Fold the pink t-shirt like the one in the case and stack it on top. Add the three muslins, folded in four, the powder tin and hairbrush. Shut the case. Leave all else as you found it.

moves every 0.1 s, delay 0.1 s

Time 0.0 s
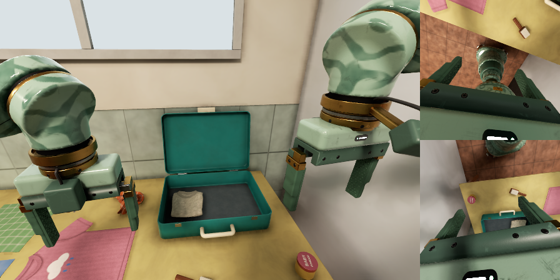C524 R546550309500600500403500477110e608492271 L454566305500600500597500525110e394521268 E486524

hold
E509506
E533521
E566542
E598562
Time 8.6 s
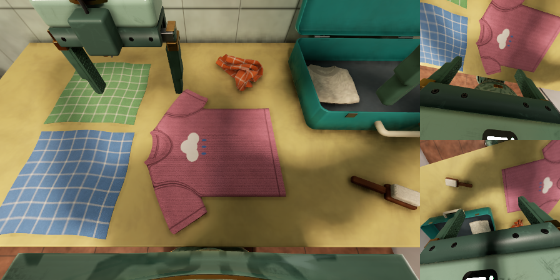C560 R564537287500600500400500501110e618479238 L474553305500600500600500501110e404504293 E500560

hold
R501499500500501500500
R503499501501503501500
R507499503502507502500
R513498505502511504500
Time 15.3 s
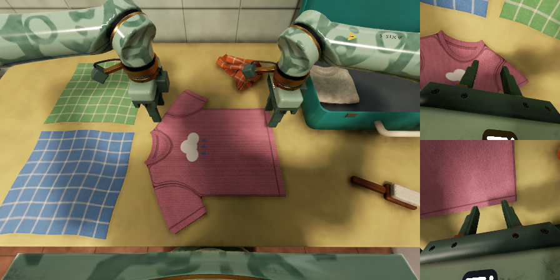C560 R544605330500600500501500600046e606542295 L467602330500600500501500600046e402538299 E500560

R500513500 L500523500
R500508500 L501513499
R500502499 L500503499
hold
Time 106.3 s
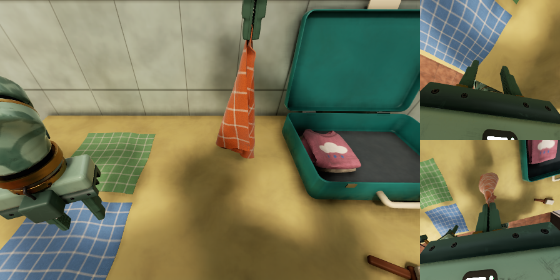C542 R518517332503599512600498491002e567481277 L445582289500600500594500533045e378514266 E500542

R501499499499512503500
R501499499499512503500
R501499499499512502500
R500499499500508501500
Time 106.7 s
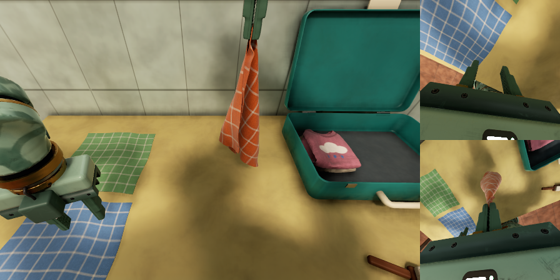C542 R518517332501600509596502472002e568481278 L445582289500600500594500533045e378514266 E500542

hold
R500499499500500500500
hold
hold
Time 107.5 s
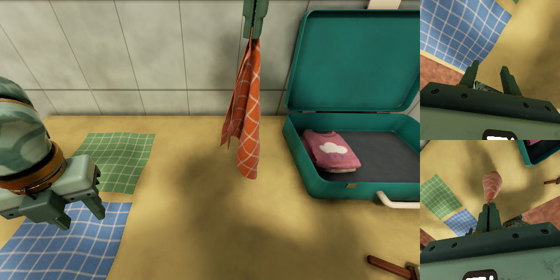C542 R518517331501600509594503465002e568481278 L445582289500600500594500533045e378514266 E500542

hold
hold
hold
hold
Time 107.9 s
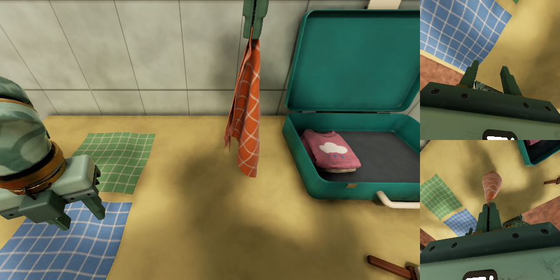C542 R518517331501600509594503465002e568481278 L445582289500600500594500533045e378514266 E500542

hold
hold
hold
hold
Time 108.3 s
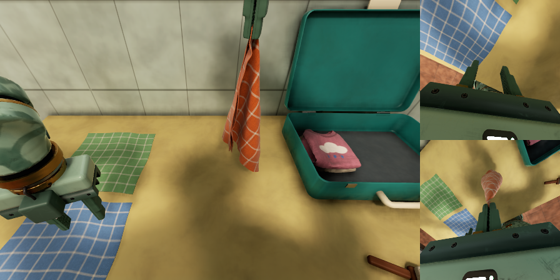C542 R518517331501600509594503465002e568481278 L445582289500600500594500533045e378514266 E500542

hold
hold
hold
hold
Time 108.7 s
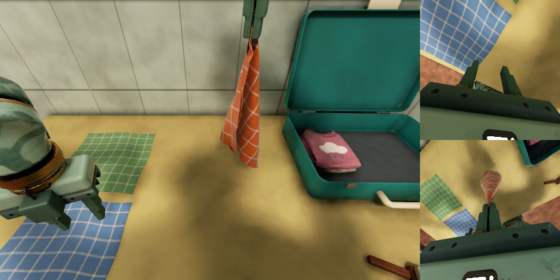C542 R518517331501600509594503465002e568481278 L445582289500600500594500533045e378514266 E500542

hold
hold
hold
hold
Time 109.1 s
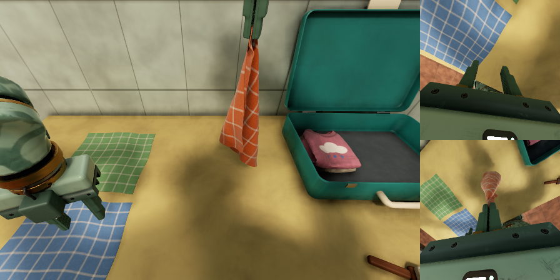C542 R518517331501600509594503465002e568481278 L445582289500600500594500533045e378514266 E500542

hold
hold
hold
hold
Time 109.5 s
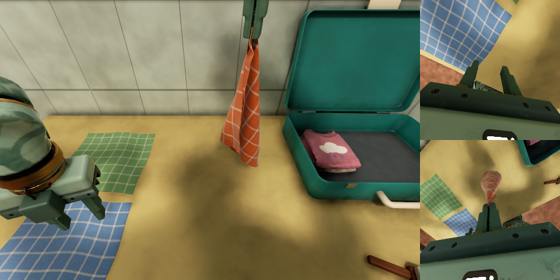C542 R518517331501600509594503465002e568481278 L445582289500600500594500533045e378514266 E500542

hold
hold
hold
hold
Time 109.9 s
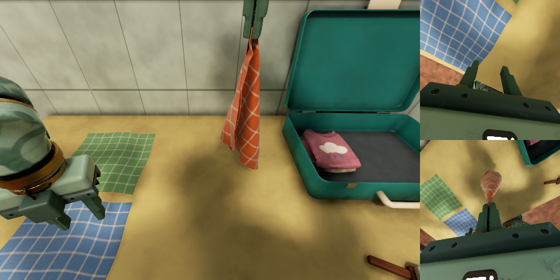C542 R518517331501600509594503465002e568481278 L445582289500600500594500533045e378514266 E500542

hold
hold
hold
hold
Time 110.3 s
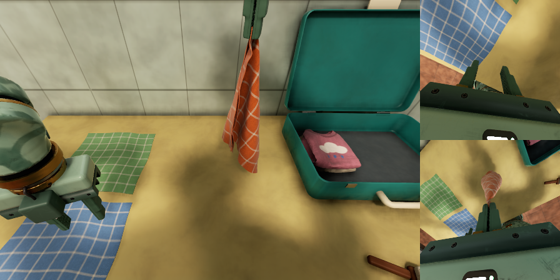C542 R518517331501600509594503465002e568481278 L445582289500600500594500533045e378514266 E500542

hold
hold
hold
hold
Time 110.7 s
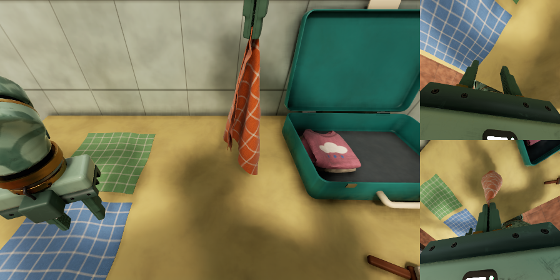C542 R518517331501600509594503465002e568481278 L445582289500600500594500533045e378514266 E500542

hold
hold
L503498508501492499500
L506497517502485497500
L507497519502483497500
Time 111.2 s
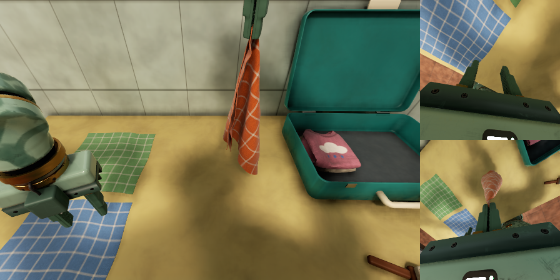C542 R518517331501600509594503465002e568481278 L446582292501600501591498541045e379514266 E500542

L508497518502483497497
L508496518502482496500
L508496518502482496500
L509497516503483497500
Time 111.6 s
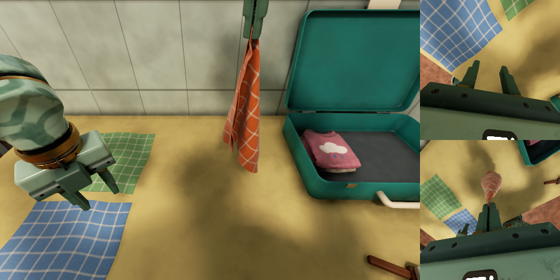C542 R518517331501600509594503465002e568481278 L450580302506600505574492567042e381514270 E500542

L509497515503483497500
L510496514502483496500
L510496513502483496500
L509497512502483497500
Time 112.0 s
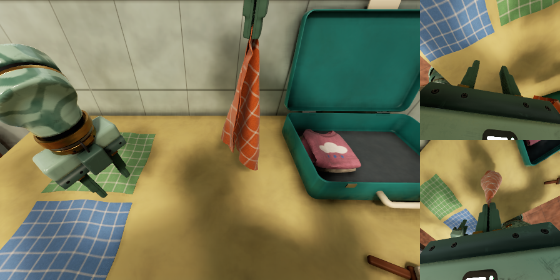C542 R518517331501600509594503465002e568481278 L454579308509599510553487584042e384514274 E500542

L510497511502483497497
L510496508502483496500
L510496506503483496500e506496504
L511497505503483496500
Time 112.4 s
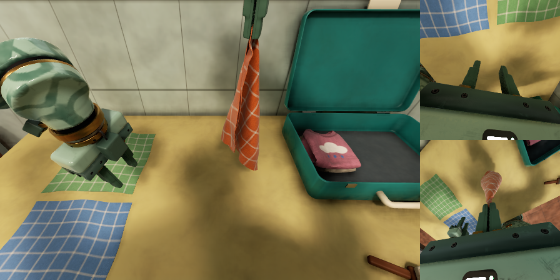C542 R518517331501600509594503465002e568481278 L458578312511598514532483593039e386515276 E500542

L511496503502483496500
L512496502502484494500
L513496502503484492500
L513495501504484492500
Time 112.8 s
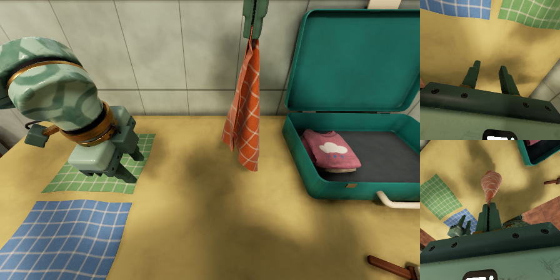C542 R518517331501600509594503465002e568481278 L464576314514596522502477597039e388514278 E500542

L514495501503485492500
L515495501503485492500
L515495502503484492500
L515496502503485492500
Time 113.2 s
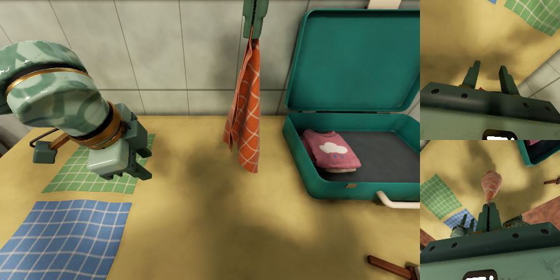C542 R518517331501600509594503465002e568481278 L470574315519593531475474593039e390515281 E500542

L516496501504485492500
L517495501504484492500
L517495501503484492500
L516496501503485492500
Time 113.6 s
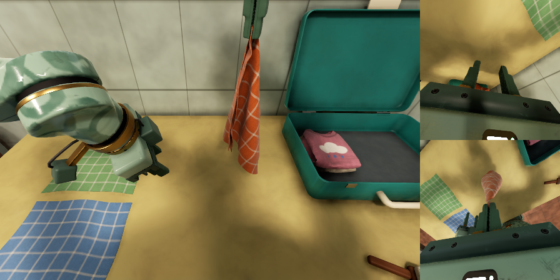C542 R518517331501600509594503465002e568481278 L477572316521589540453474584039e393515284 E500542

L516497501503484492500
L517497501503484492500
L517497501503485492500e517495510
L517497501504485491500
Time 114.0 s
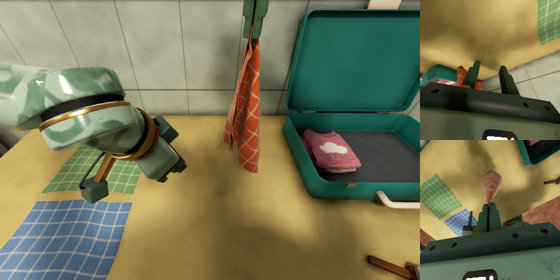C542 R518517331501600509594503465002e568481278 L484571316521585549432477569039e400515289 E500542

L517498501505485491500
L517499500506487491500
L517499499507487491500
L518499499508488490500
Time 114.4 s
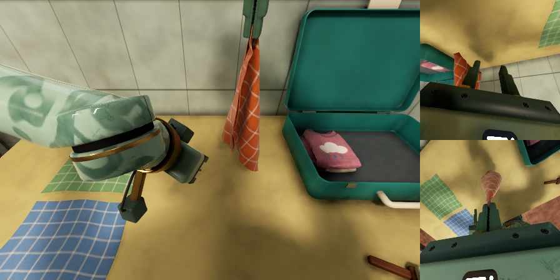C542 R518517331501600509594503465002e568481278 L493570317520576562414484548039e412513294 E500542

L518499498508488490500
L519499497508487490500e535491508
L519500497508488490500e542485503
L519500496508488490500e544482500
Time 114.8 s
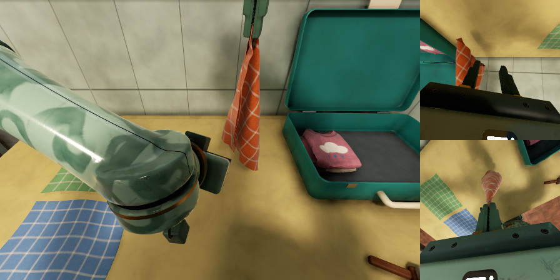C542 R518517331501600509594502465002e568481278 L501570316518565574405493529039e428509298 E500542

L517500496508488491500e543485499
L511501497505493494500e527493499
hold
R499499500
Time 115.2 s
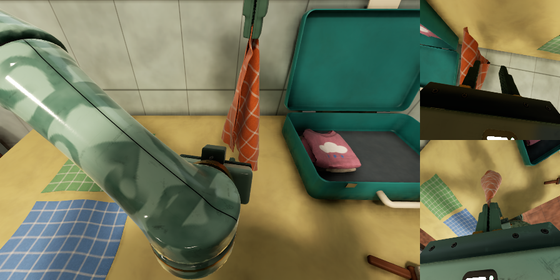C542 R518517331500600509594503465002e567481278 L506571315515557581402500518039e439506297 E500542

hold
L500499499
hold
hold
